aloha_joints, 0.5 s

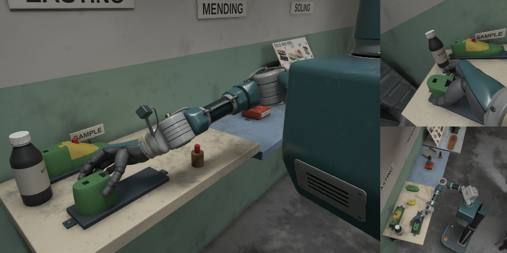R joints 80 2 -100 97 23 -32 131, 428 351 69, -26 78 -56, 94 34 3, 75, tips 15 1 125, 20 91 126, 4 91 126, -13 91 122, -28 92 108. Torso joints 705. Base. Camera -136 427 413, 80 -47 -38, -53 -85 -4
[1.396, 0.043, -1.750, 1.686, 0.400, -0.561, 2.288, 0.78, 0.015, 0.001, 0.125, 0.020, 0.091, 0.126, 0.004, 0.091, 0.126, -0.013, 0.091, 0.122, -0.028, 0.092, 0.108, 0.705, 0.000, 0.000, 0.000]

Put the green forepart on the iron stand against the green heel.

[1.573, 0.139, -1.706, 1.821, 0.548, -0.793, 2.347, 0.99, 0.015, -0.009, 0.125, 0.020, 0.102, 0.126, 0.004, 0.102, 0.126, -0.013, 0.103, 0.122, -0.028, 0.102, 0.104, 0.704, 0.000, 0.000, 0.000]
